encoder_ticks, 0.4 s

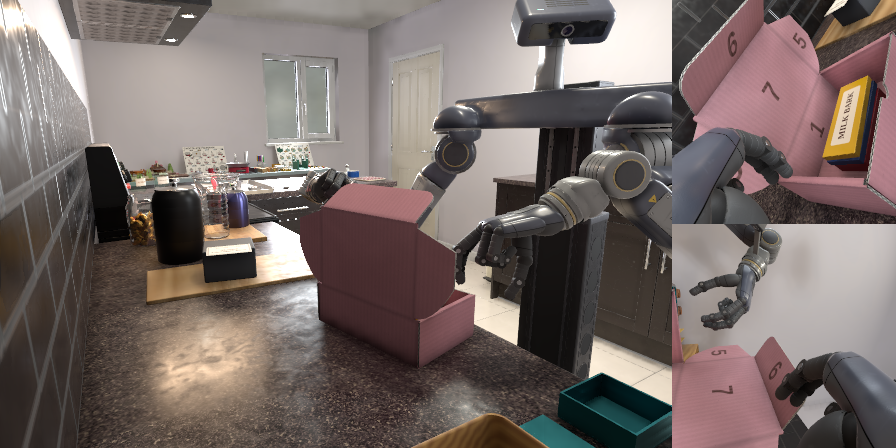R joints 51 36 -33 93 109 -79 -107, 521 -173 190, 74 58 -34, -34 76 55, 65, tips 15 6 125, 24 85 126, 6 88 125, -10 40 66, -22 39 59. L joints 60 49 -61 120 58 -75 -10, 474 148 118, 33 -9 -94, -66 69 -30, 61, tips 15 -8 124, 23 -83 125, 6 -86 125, -10 -40 66, -21 -39 59. Torso joints 575. Base. Camera 1024 492 350, -59 -77 -22, -79 61 -2
2631,2462,1673,3109,3288,1154,831,65,15,6,125,24,85,126,6,88,125,-10,40,66,-22,39,59,2727,2603,1353,3418,2712,1195,1929,61,15,-8,124,23,-83,125,6,-86,125,-10,-40,66,-21,-39,59,575,0,0,2048

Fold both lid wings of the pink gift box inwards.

2618,2574,1699,2920,3285,1086,538,66,15,6,125,24,87,126,6,88,125,-10,40,67,-21,39,59,2819,2550,1377,3311,2963,1351,1339,62,14,-8,124,24,-86,125,6,-86,126,-10,-40,66,-21,-39,59,575,0,0,2048
